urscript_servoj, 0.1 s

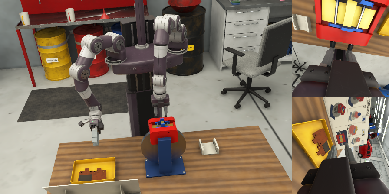R joints 55 74 51 75 -40 -80 -104, 376 -391 179, 90 -15 -42, 41 -8 91, 29. L joints -31 50 13 102 2 17 19, 380 -11 286, -2 0 -100, -17 -99 0, 43. Torso joints 930. Base. Camera 1743 -353 1311, -83 16 -54, 23 97 -6
servoj([0.9517, 1.2912, 0.8826, 1.3121, -0.7068, -1.3924, -1.8086]) # right
rq_move(177) # right
servoj([-0.5467, 0.8660, 0.2207, 1.7821, 0.0413, 0.2960, 0.3372]) # left
rq_move(140) # left
set_torso([0.930])
set_base([0.000, 0.000, 0.0000])

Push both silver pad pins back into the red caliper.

servoj([0.9486, 1.2925, 0.8804, 1.3100, -0.7043, -1.3896, -1.8055]) # right
servoj([-0.5394, 0.8813, 0.2085, 1.7481, 0.0267, 0.2955, 0.3439]) # left
